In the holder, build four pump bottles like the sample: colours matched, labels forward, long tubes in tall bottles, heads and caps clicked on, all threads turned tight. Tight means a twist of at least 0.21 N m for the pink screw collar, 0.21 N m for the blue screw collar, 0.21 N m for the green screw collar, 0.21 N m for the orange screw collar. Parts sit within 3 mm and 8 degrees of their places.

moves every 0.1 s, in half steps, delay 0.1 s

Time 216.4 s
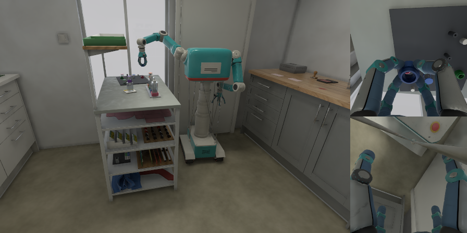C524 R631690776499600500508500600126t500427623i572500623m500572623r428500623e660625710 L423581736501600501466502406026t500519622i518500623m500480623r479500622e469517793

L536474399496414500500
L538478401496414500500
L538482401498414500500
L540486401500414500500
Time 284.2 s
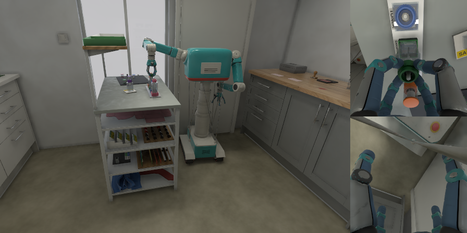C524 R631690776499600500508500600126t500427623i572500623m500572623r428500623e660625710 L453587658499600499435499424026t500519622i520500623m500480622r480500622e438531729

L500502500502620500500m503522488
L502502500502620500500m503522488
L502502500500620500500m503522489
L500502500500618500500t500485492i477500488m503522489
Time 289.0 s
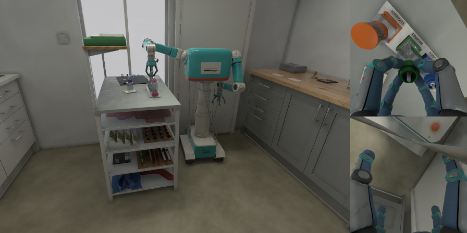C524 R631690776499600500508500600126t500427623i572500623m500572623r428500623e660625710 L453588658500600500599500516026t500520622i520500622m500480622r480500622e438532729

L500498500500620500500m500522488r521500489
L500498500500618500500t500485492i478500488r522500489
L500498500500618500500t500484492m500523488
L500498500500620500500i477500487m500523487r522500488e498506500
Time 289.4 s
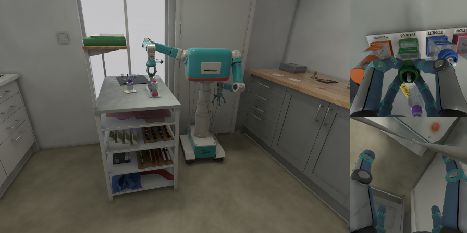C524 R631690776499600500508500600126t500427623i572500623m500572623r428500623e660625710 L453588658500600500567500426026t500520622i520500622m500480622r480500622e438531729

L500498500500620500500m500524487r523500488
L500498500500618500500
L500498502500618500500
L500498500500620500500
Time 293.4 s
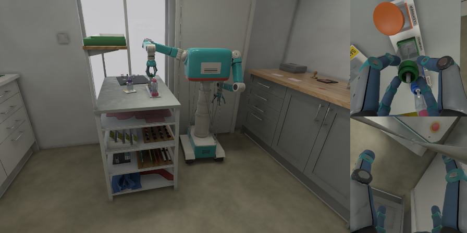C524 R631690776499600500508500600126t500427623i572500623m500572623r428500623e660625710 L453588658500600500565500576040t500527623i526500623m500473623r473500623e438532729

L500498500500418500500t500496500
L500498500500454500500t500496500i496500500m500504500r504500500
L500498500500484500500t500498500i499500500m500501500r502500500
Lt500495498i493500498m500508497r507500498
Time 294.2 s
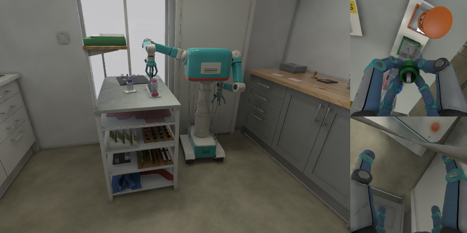C524 R631690776499600500508500600126t500427623i572500623m500572623r428500623e660625710 L453588658500600500513500599027t500520622i520500622m500480623r479500622e438532729

L500498500500592500500m500523487
L500498500500610500500r522500488
L500498500500616500500
L500498500500618500500
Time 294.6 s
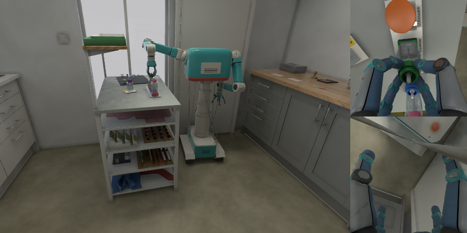C524 R631690776499600500508500600126t500427623i572500623m500572623r428500623e660625710 L453588658500600499569500573026t500520622i520500622m500480622r480500622e438532729

L500498500500620500500e498506498
L500498500500620500500
L500498500500618500500
L500498500500618500500
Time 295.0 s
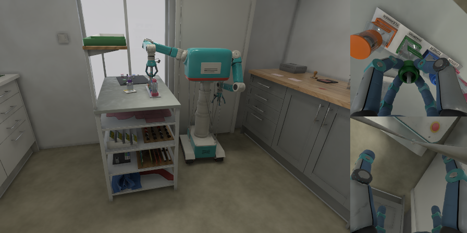C524 R631690776499600500508500600126t500427623i572500623m500572623r428500623e660625710 L453588658500600499600500493026t500520622i520500622m500480622r480500622e437532729

L500498500500620500500
L500498500500620500500
L500498500500620500500
L500498500500618500500
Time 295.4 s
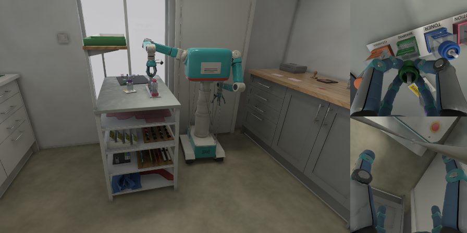C524 R631690776499600500508500600126t500427623i572500623m500572623r428500623e660625710 L453588658500600500558500419026t500520622i520500622m500480622r480500622e438532729

L500500500500618500500
L500500502500620500500
L500498500500620500500
L500498500500620500500
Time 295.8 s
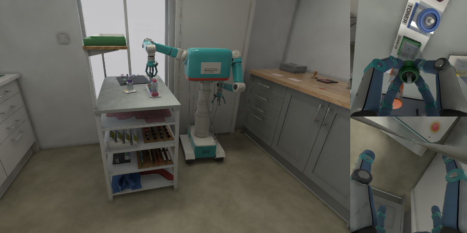C524 R631690776499600500508500600126t500427623i572500623m500572623r428500623e660625710 L453589658500600500474500403026t500520622i520500622m500480622r480500622e438532729

L500498500500618500500
L500498502500618500500
L500498500500620500500
L500498500500620500500
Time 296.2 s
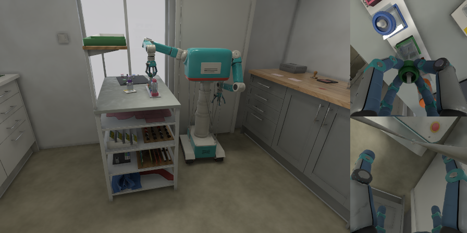C524 R631690776499600500508500600126t500427623i572500623m500572623r428500623e660625710 L453589658500600500409500459026t500520622i520500622m500480622r480500622e438531729

L502498500500620500500
L502498500500616500500
L500498500500602500500
L500498500502582500500t500488495i484500492m500518491r517500492
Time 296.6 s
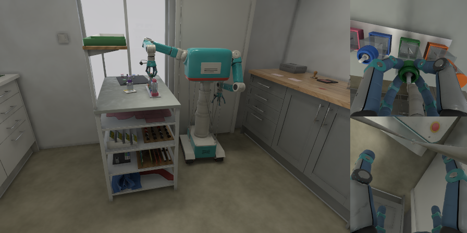C524 R631690776499600500508500600126t500427623i572500623m500572623r428500623e660625710 L453589658500600499410501544026t500520622i520500622m500480622r480500622e438531729

L500498500502548500500t500496499i494500498m500506498r506500498
L500496500500512500500t500501500i501500500m500499500r499500500
L500496500500472500500t500502500i502500500m500498500r498500500
L500498500500436500500t500503500i503500500m500497500r497500500
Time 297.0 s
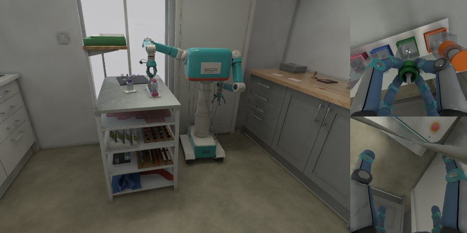C524 R631690776499600500508500600126t500427623i572500623m500572623r428500623e660625710 L453589658500600500433500574029t500521623i521500622m500479623r478500623e438531729

L500498500500406500500
L500498500500390500500
L500498502500384500500i501500500m500498500r499500500e498506502
L500498500500382500500t500501500i502500500m500498500r499500500
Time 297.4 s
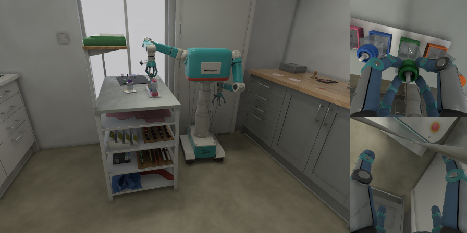C524 R631690776499600500508500600126t500427623i572500623m500572623r428500623e660625710 L453589658500600500402500520034t500524623i524500622m500476623r476500623e438531729

L500498500500382498500m500498500r499500500
L500498500500382498500t500502500r498500500
L500498500500382500500i502500500m500499500
L500498500498382500500i502500500m500499500
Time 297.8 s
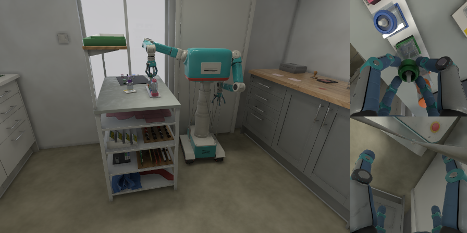C524 R631690776499600500508500600126t500427623i572500623m500572623r428500623e660625710 L453589658500600500422501438037t500525623i525500622m500474623r475500623e438532729

L500498500500380500500i501500501
L500498500500380500500t500501501i501500501
L500498500500382500500m500499500
L500498500500382500500
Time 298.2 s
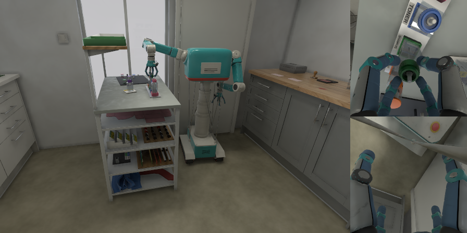C524 R631690776499600500508500600126t500427623i572500623m500572623r428500623e660625710 L453589658500600500499500400040t500527623i527500623m500473623r473500623e438532729

L500498500500382500500
L500498500500382500500
L500498500500382500500
L500498500500384500500t500495500i496500500m500504500r503500501
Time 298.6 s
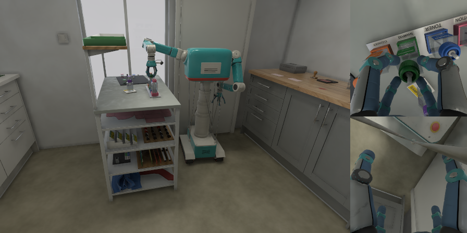C524 R631690776499600500508500600126t500427623i572500623m500572623r428500623e660625710 L453589658500600500583500444041t500527624i527500623m500473623r473500623e438532729

L500498500500398500500t500494500i495500500r504500501
L500498500500418500500t500494499i495500500m500505500r504500500
L500498500500454500500i495500500m500505500r505500500
L500498500500484500500t500496499i496500499m500504499r505500499
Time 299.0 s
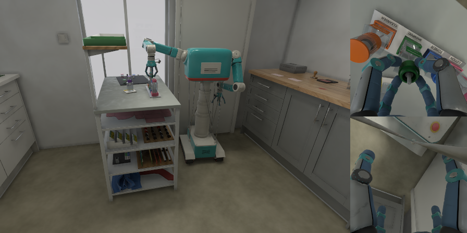C524 R631690776499600500508500600126t500427623i572500623m500572623r428500623e660625710 L453589658500600499600500504032t500522623i523500623m500476623r476500623e438532729

Lt500491496i488500495m500511495r513500495
Lt500485493i480500489m500520490r521500489
L500498500500506500500t500484492i478500488m500522489r522500488
L500498500500530500500m500521489
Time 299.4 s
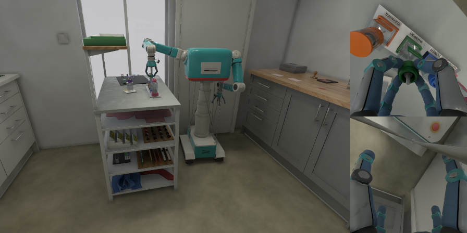C524 R631690776499600500508500600126t500427623i572500623m500572623r428500623e660625710 L453589658500600499599500512027t500519622i520500622m500479622r480500623e438532729

L500498500500556500500t500484492i478500488m500522488r522500488
L500498500500582500500e498506498
L500498500500598500500i479500489m500521489
L500498500500604500500
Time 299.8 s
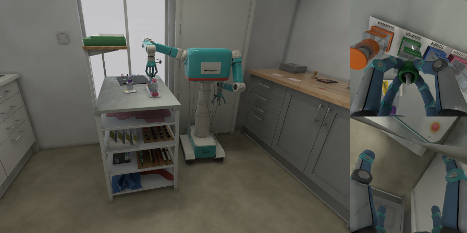C524 R631690776499600500508500600126t500427623i572500623m500572623r428500623e660625710 L453589658500600500596500473026t500519622i520500622m500479622r480500622e438532729

L500498500500606500500
L500498500500608500500
L500498500500608500500t500485492i480500489r521500489
L500498500500606500500
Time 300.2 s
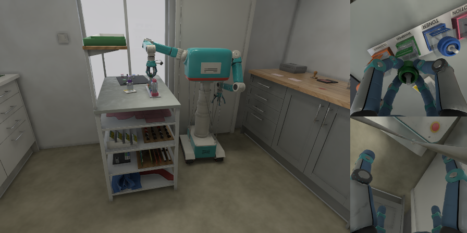C524 R631690776499600500508500600126t500427623i572500623m500572623r428500623e660625710 L453589658500600500549500413026t500519622i520500622m500479622r480500622e438532729

L500498500500606500500
L502498500500608500500
L502498502500608500500t500484492i479500489r522500488
L500498502500606500500
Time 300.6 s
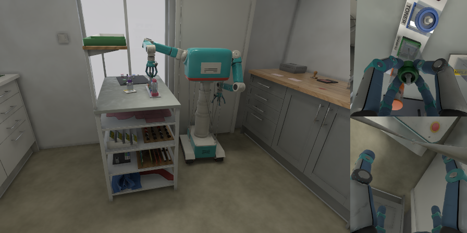C524 R631690776499600500508500600126t500427623i572500623m500572623r428500623e660625710 L453589658500600500472500404026t500519622i520500622m500479622r480500622e438532729

L500498500500606500500
L500498500500606500500
L500498500500604500500
L500498500500592500500
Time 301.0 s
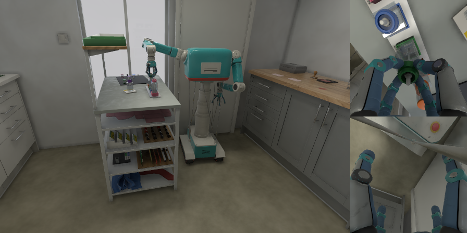C524 R631690776499600500508500600126t500427623i572500623m500572623r428500623e660625710 L453589658500600499412500452026t500519622i520500622m500479622r480500622e438531729

L500498500500574500500
L500498500500542500500
L500498500500516500500
hold
